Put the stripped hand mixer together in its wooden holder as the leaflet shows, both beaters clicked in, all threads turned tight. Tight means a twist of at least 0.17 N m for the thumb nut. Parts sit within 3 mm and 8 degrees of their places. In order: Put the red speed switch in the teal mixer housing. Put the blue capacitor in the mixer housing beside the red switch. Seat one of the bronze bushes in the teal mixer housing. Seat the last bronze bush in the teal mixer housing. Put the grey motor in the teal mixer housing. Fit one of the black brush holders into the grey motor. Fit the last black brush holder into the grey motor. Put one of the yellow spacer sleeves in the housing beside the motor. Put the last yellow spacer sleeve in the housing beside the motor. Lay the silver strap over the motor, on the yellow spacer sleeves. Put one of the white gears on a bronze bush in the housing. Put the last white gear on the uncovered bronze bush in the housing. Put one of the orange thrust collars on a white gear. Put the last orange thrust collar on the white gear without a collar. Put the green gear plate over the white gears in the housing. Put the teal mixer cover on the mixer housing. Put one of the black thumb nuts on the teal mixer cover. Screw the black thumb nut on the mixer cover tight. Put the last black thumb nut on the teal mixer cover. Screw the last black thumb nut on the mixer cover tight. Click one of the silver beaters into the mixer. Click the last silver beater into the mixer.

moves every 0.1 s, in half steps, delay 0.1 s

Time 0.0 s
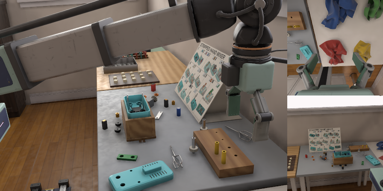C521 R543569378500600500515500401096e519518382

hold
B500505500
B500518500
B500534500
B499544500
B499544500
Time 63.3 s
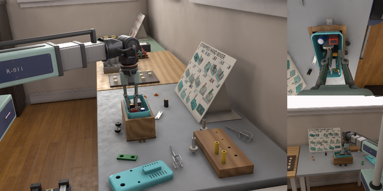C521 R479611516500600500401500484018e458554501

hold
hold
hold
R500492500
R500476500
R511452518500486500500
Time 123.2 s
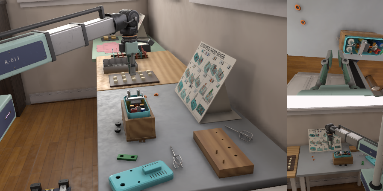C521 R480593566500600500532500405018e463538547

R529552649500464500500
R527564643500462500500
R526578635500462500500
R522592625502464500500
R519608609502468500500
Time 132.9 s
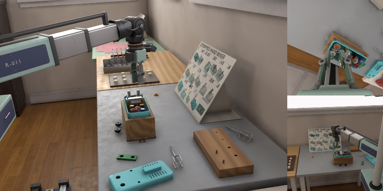C521 R487595550500600500562500422027e469540536

R547512660500564500500
R547526660500568500500
R547540656500572500500
R545550652502574500500
R545566646502574500500
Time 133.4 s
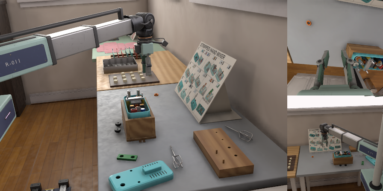C521 R496599582500600499522499402037e481544567

R542580640502574500500
R538594628502568500500
R533608613502562500500
R526614585500552500500
R517614559500542500500
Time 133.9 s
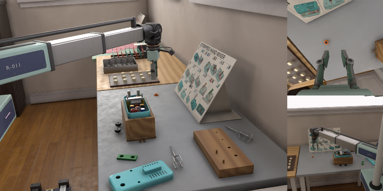C521 R505616608500600500474500403037e489561591

R510596536500530500500
R505576518502520500500
R502550506
R500528500
R500512500
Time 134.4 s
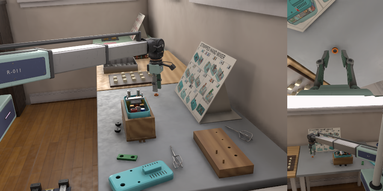C521 R507633614500600500457500410037e491573595

hold
R500502500
hold
hold
R502506500
R502512500
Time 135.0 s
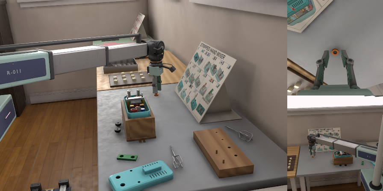C521 R506634614500600500457500410037e491575595

R502522500
R502528500
R502526500
R500520500
R500510500
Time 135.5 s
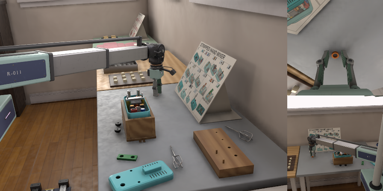C521 R507639614500600500457500410037e491579595

hold
hold
hold
R500500500500500500478
hold
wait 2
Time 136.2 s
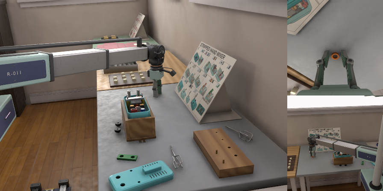C521 R507640614500600500457500410031e491580595

hold
hold
R500492500500500500492
R500478500
R498448492
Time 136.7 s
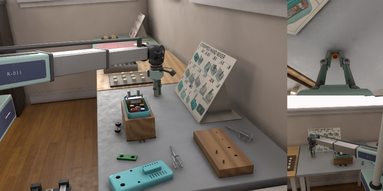C521 R507639614500600500457500410022e491580595

R491412480
R484384461
R473374437
R466380415
R459394398
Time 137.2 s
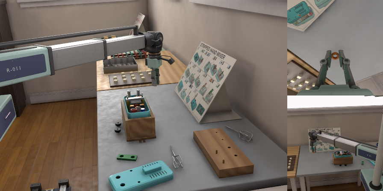C521 R504620608500600501457501410022e489565590

R453408386498500500500
R450420376
R448434370
R446444364
R444456360
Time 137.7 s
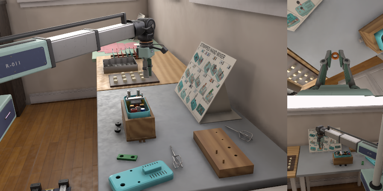C521 R493602581500600500457500410022e476546563

R442464359
R443476356
R444486358
R448498368
R453508382
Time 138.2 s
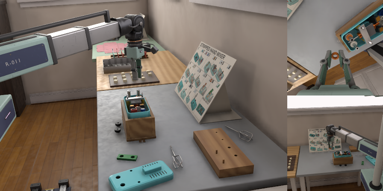C521 R481596553500600500457500410022e464542535

R462522408
R475532437
R486532465
R495524486
R498514496
